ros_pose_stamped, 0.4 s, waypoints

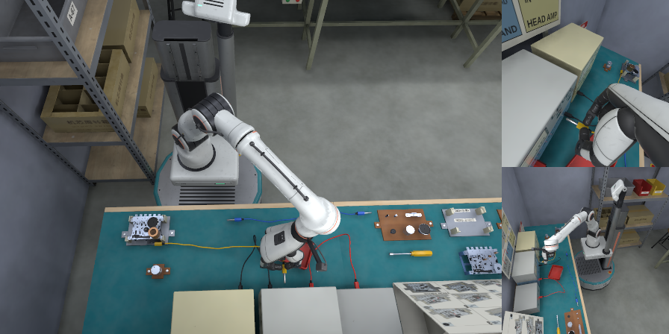R 576 343 129, 23 24 -94, 4 -97 -24, 0, tips 25 53 155, 26 79 157, 9 64 89, -15 62 79, -31 60 72. Base. Camera 731 223 1164, -44 1 -90, 1 100 1
pose: {position: {x: 0.5759, y: 0.3434, z: 0.1286}, orientation: {x: -0.986, y: -0.008, z: -0.117, w: 0.123}}
gripper: {position: 0.0000}
thumb: {thumb_x: 0.0254, thumb_y: 0.0527, thumb_z: 0.1546}
index: {index_x: 0.0259, index_y: 0.0791, index_z: 0.1569}
middle: {middle_x: 0.0091, middle_y: 0.0642, middle_z: 0.0887}
ring: {ring_x: -0.0146, ring_y: 0.0619, ring_z: 0.0788}
little: {little_x: -0.0313, little_y: 0.0598, little_z: 0.0717}
base: {forward: 0.0000, left: 0.0000, turn_left: 0.000}

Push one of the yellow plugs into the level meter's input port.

pose: {position: {x: 0.5981, y: 0.3437, z: 0.1280}, orientation: {x: -0.985, y: -0.009, z: -0.119, w: 0.124}}
thumb: {thumb_x: 0.0275, thumb_y: 0.0658, thumb_z: 0.1476}
index: {index_x: 0.0279, index_y: 0.0680, index_z: 0.1509}
middle: {middle_x: 0.0091, middle_y: 0.0643, middle_z: 0.0890}
ring: {ring_x: -0.0141, ring_y: 0.0615, ring_z: 0.0790}
little: {little_x: -0.0310, little_y: 0.0604, little_z: 0.0715}
